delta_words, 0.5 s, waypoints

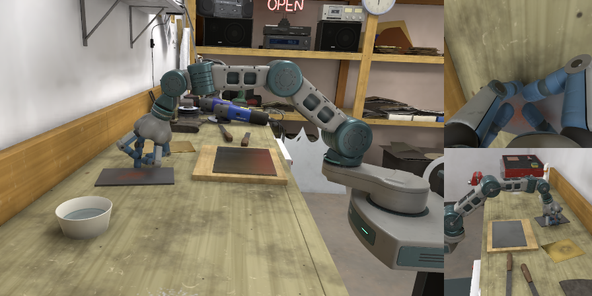R -230 320 896, -41 91 4, 57 29 -77, 3, tips 0 -1 158, 20 0 124, 0 21 125, -21 0 125. Camera 337, 1 28 96, 100 -4 0

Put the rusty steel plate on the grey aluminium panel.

R right 10 down 2 near 70 ccw 6 tipright 2 close 3t500505498i500500500m500500500r500500500
